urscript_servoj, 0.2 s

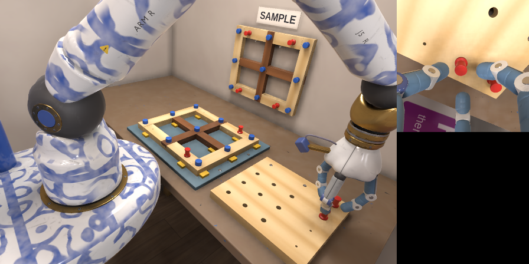R joints 51 37 12 93 -9 51 -35, 429 -338 918, 0 1 -100, 100 -1 0, 35, tips 0 -26 147, 22 13 147, -22 13 146. Torso joints 537. Base. Camera -27 -411 1276, 59 63 -51, 75 -65 6
servoj([0.8967, 0.6452, 0.2160, 1.6237, -0.1643, 0.8977, -0.6140])
rq_move(191)
set_thumb([0.000, -0.026, 0.147])
set_index([0.022, 0.013, 0.147])
set_middle([-0.022, 0.013, 0.146])
set_torso([0.537])
set_base([0.000, 0.000, 0.0000])

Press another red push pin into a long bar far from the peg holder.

servoj([0.8953, 0.6463, 0.2140, 1.6324, -0.1664, 0.8865, -0.6112])
rq_move(194)
set_thumb([0.000, -0.025, 0.147])
set_index([0.021, 0.012, 0.147])
set_middle([-0.021, 0.012, 0.146])
